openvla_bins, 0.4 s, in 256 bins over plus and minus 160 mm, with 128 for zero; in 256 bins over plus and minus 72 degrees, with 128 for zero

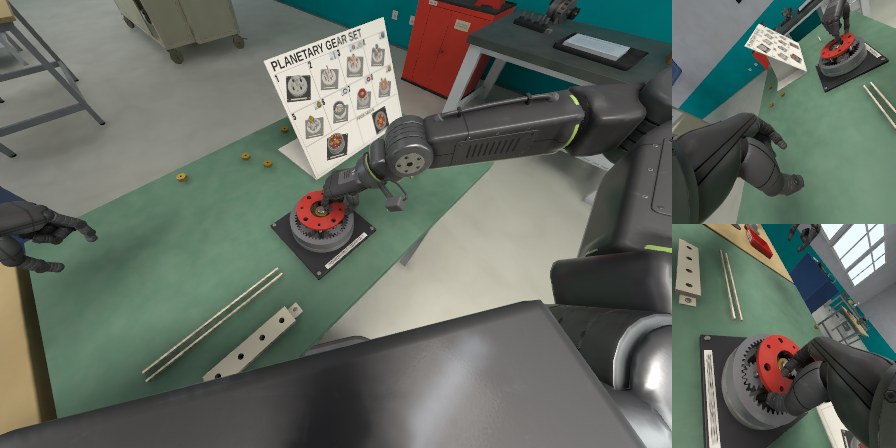R 5 -29 491, -4 51 86, -99 -12 2, 14, tips 13 21 105, 13 57 105, 6 38 52, -9 36 47, -18 35 43. L -397 40 337, 0 54 84, -38 77 -50, 25, tips 13 -13 105, 13 -66 105, 6 -37 63, -9 -34 55, -18 -32 50. Base. Head -13 57. Camera 485, 0 -54 -84

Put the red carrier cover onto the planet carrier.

128 131 132 129 128 127 0 128 128 128 128 128 128 128 128 128 128 128 128 128 128 128 128 128 128 128 128 128 80 128 128 128 128 128 128 128 128 128 128 128 128 128 128 128 128 128 128 128 128
